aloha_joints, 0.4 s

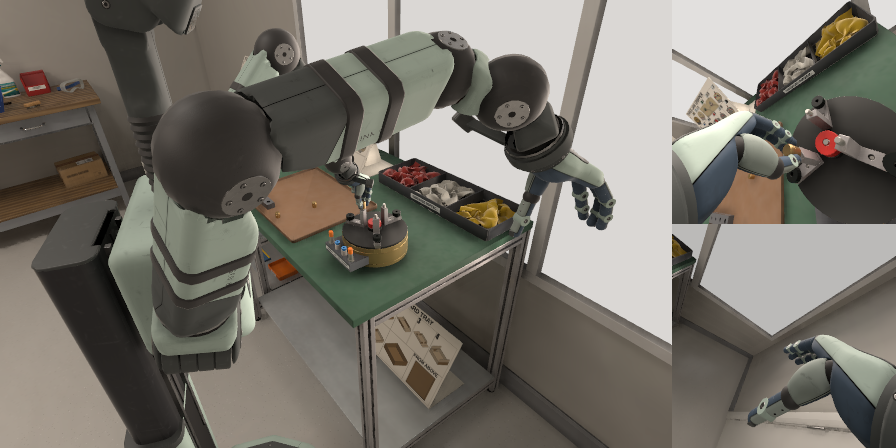R joints 168 24 26 92 45 -36 -29, 525 -250 458, 0 0 -100, 100 0 0, 81, tips 13 -10 103, 18 89 104, 3 89 105, -11 90 102. L joints 145 12 -8 125 25 13 33, 451 375 156, 1 -1 -100, -66 -75 0, 8, tips 12 -28 104, 20 -49 105, 5 -49 105, -9 -36 47. Torso joints 797. Base. Camera 180 -625 762, 16 83 -54, 97 -23 -7
[2.528, 0.209, -0.140, 2.179, 0.431, 0.233, 0.569, 0.10, 0.012, -0.028, 0.104, 0.020, -0.049, 0.105, 0.005, -0.049, 0.105, -0.009, -0.036, 0.047, 2.934, 0.420, 0.454, 1.601, 0.780, -0.622, -0.509, 1.00, 0.013, -0.010, 0.103, 0.018, 0.089, 0.104, 0.003, 0.089, 0.105, -0.011, 0.090, 0.102, 0.797, 0.000, 0.000, 0.000]

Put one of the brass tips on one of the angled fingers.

[2.523, 0.208, -0.139, 2.176, 0.431, 0.230, 0.569, 0.12, 0.012, -0.027, 0.104, 0.020, -0.050, 0.105, 0.005, -0.049, 0.105, -0.009, -0.036, 0.047, 2.934, 0.419, 0.454, 1.600, 0.780, -0.623, -0.509, 1.00, 0.013, -0.010, 0.103, 0.018, 0.089, 0.104, 0.003, 0.089, 0.105, -0.011, 0.090, 0.102, 0.797, 0.000, 0.000, 0.000]
